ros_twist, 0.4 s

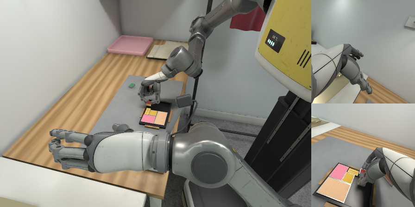R 457 -216 48, 14 33 -93, 92 -39 1, 5, tips 17 36 123, 18 66 124, 7 48 68, -11 46 60. L 603 120 278, 58 -72 -39, -81 -48 -34, 104, tips 9 10 133, 25 -112 135, 7 -113 135, -11 -113 131. Base. Camera 495 369 555, -8 -75 -66, -99 12 -1

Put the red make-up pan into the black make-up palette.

right_twist: {linear: {x: 0.000, y: -0.002, z: -0.005}, angular: {x: 0.00, y: 0.00, z: 0.00}}
right_gripper: {position: 0.000}
right_thumb: {thumb_x: 0.000, thumb_y: 0.000, thumb_z: 0.000}
right_index: {index_x: 0.000, index_y: 0.000, index_z: 0.000}
right_middle: {middle_x: 0.000, middle_y: 0.000, middle_z: 0.000}
right_ring: {ring_x: 0.000, ring_y: 0.000, ring_z: 0.000}
left_twist: {linear: {x: 0.000, y: 0.000, z: 0.000}, angular: {x: 0.00, y: 0.00, z: 0.00}}
left_gripper: {position: 0.104}
left_thumb: {thumb_x: 0.000, thumb_y: 0.000, thumb_z: 0.000}
left_index: {index_x: 0.000, index_y: 0.000, index_z: 0.000}
left_middle: {middle_x: 0.000, middle_y: 0.000, middle_z: 0.000}
left_ring: {ring_x: 0.000, ring_y: 0.000, ring_z: 0.000}
cmd_vel: {linear: {x: 0.000, y: 0.000}, angular: {z: 0.000}}
